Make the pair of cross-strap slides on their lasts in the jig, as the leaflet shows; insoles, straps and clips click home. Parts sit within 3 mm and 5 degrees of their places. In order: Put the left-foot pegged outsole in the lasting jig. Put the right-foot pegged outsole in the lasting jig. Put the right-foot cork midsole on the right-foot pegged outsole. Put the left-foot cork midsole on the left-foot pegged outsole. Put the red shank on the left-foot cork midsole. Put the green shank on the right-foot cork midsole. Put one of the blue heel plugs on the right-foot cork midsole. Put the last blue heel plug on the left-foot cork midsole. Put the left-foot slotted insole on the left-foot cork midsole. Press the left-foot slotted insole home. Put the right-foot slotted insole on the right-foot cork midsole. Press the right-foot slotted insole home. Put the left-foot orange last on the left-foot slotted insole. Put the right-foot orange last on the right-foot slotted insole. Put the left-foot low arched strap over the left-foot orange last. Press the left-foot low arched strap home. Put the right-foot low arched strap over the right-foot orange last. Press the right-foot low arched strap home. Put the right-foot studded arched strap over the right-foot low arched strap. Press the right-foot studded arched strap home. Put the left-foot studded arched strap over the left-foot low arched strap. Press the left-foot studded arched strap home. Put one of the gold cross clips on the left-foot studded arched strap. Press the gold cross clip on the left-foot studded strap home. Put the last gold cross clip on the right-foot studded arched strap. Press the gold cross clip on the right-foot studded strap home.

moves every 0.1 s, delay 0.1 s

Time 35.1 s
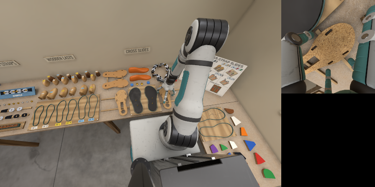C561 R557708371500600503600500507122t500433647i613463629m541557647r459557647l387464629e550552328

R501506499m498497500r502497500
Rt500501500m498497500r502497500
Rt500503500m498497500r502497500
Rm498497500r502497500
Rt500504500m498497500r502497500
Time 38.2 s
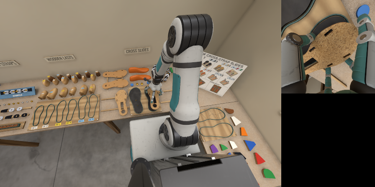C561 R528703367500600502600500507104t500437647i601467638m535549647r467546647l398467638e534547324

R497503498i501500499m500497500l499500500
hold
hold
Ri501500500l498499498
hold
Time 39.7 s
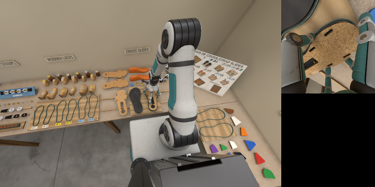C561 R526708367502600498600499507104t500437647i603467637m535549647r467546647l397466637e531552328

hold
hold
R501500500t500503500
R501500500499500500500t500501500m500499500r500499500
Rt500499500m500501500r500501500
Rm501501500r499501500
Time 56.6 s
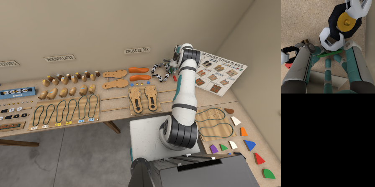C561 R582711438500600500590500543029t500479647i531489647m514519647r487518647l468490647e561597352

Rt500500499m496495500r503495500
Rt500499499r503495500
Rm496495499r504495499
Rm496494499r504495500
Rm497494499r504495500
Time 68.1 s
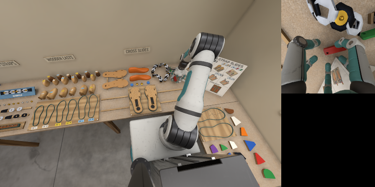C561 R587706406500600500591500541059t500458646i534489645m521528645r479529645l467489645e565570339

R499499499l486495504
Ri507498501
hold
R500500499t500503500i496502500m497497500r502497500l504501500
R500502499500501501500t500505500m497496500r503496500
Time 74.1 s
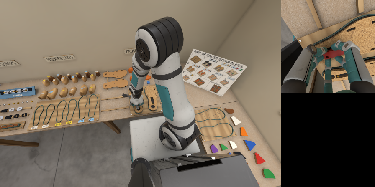C561 R492704338500600501591500542027t500483647i528490647m517523647r489516646l481494646e511544311

hold
R501500499500501500500
R501501499501501501500
R501503499
R501504499
R501503500
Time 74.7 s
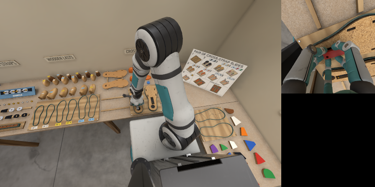C561 R492705338499600501591501541027t500483647i528490647m517523647r489516646l481494646e511545312

R501502500
R501501499
hold
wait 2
R501499499t500504498i498503499m500496499r500495498l503501498
Rt500501499i499501499m500499499r500498499l501500499
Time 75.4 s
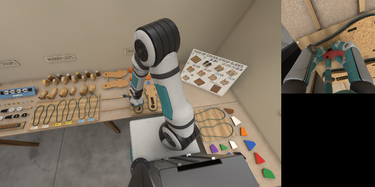C561 R492706338499600501591500541027t500483647i528490647m517523647r489516646l481494646e510546313

Rt500499500i501500500m501500500r500501500l499500500
Rm501500500
R501498499t500499500i501500500m501501500r499500500l499500500
Rt500499500i501500500m501501500r498501500
R501495499t500497500i504499500m502503500r497502500l497499500
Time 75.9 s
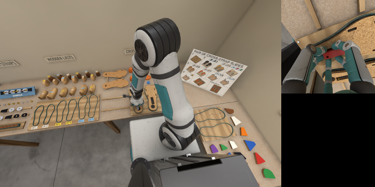C561 R492706338499600501591501541030t500481647i529489647m517525647r489517647l480494646e510546313

R501492500t500491500i508498500m505506500r495506500l493497500
R501490500t500487500i509498500m506507500r493509500l490496500
R501490499t500486500i510498500m507508500r492510500l488496500
R501493499t500487500i511497500m507508500r492510500l488496500
Rt500488500i511497500m507509500r493510500l488496500
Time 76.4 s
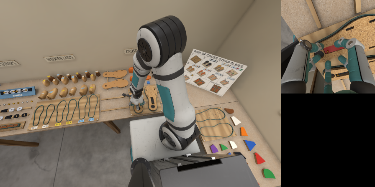C561 R492702338499600502591501541055t500466647i539487647m524533647r481526646l469490646e512543310

Rr494508500l491497500
Rt500495500i504499500
R502499500t500503500i497501500m498498500r501498500l502501500
R505494504t500505500i493502500m495494500r503496500
R510486509t500505500i490503500m493491500
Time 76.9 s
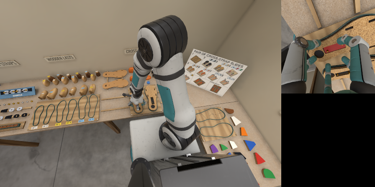C561 R492701338499600501591501541072t500458647i546485647m528539647r475534646l461487646e513543309

R518476518500499500500t500501500i496501500m498497500r501500500l500500501
R526469527t500512496i485505495m491488495r509487495l515505495
R533471536500498500500t500501500i499501500m499499500r501499500l501500500
R538479542500497500500i497501501m499498501l500500501
R540489545500497499500t500495502
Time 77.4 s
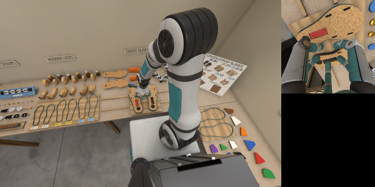C561 R505688353498600501590501543052t500466645i535489645m521529645r481526645l469490645e524537305

R541497546500496499500
R541500546500495499500
R541500545500495499500
R541499545500494499500
R541499545500494499500
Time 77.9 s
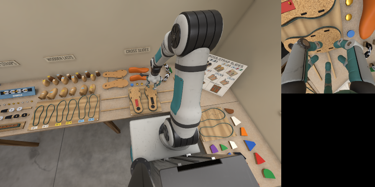C561 R527687378499600500586501551058t500463647i535488647m522530647r478530646l465489647e534542316

R541500545501494499500
R541500545501493499500
R541499545500493500500
R541499545500494500500
R541500545501495499500
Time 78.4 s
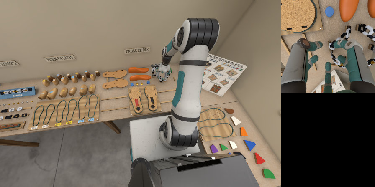C561 R550687403499600499579501561058t500463647i535488647m522530647r478530646l465489647e544552329

R540499545501496499500
R540499545501496499500
R540500545501496500500
R538503542501497500500
R535508539501498499500
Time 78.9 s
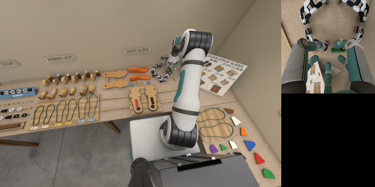C561 R572687428499600500574501568058t500463647i535488647m522530647r478530646l465489647e554569341

R528517531501498499500
R520525522
R511529513
R504528505
R500520501
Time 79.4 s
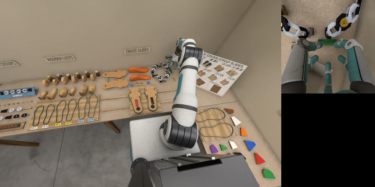C561 R584700441500600499572501569058t500463647i535488647m522530647r478530646l465489647e561593350

R500511500
R500505499
R500501498500500500500
hold
hold
R499499499
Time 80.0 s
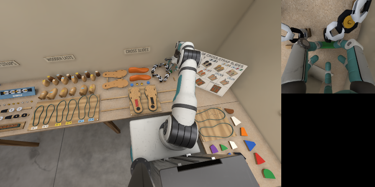C561 R584705441500600500572500569058t500463647i535488647m522530647r478530646l465489647e561597352

hold
R499499499
R498499499
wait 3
R502503498t500497500i503499500m502502500r498503501l497499500
R504507498t500494500i505498500m503504500r497505501l495498500
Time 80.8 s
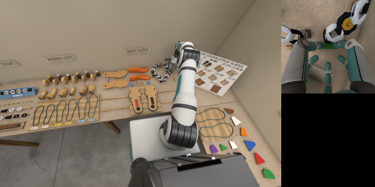C561 R583705441500600500572500569058t500463647i535488647m522530647r478530646l465489647e561597352

R504509498t500495500r497504500
R503508499
R504505499
R505503500
R506500500
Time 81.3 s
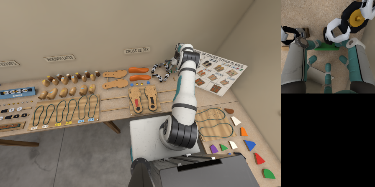C561 R585709441500600500572500569068t500457647i540487647m525534647r475534647l460487647e562601352

R505498500
R505497499
R505498499
R505499499i499502499
R505501499i499503499
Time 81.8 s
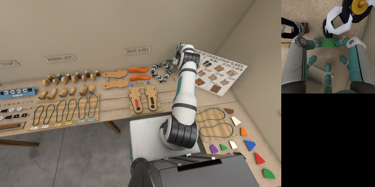C561 R588709441500600500572500569069t500457647i542485647m525534647r475534647l460487647e564602352

R505501499
R504502499
R504502500i499501500
R504501500
R503501499
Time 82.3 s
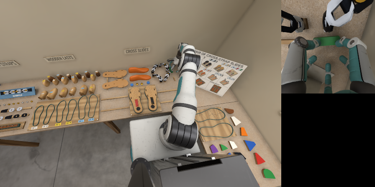C561 R590709442499600500572501569069t500457647i541487646m525534647r475534647l460487647e565604352

R501499498
R500496498i500500501
R498493498
R495493496500504500500i500499501
R491496494500509500500i500499500
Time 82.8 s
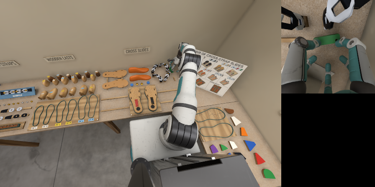C561 R591707441500600500572500569069t500457647i540488647m525534647r475534647l460487647e565603352

R486498490500515500500
R482497487500519500500
R484498488500516500500
R489498491500511500500
R495499495500506500500
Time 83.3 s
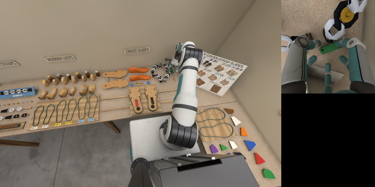C561 R584706437500600500588500548069t500457647i540487647m525534647r475534647l460487647e562593351

hold
hold
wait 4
R501499499
hold
hold
